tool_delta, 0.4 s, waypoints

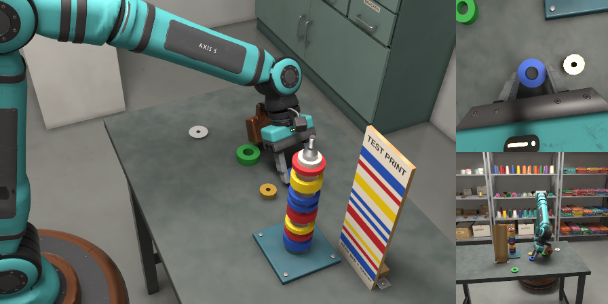R 159 787 824, 23 89 -38, -85 0 -52, 54. Camera 812, 0 66 75, 100 -1 0

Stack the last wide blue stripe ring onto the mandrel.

R522502462500500500491
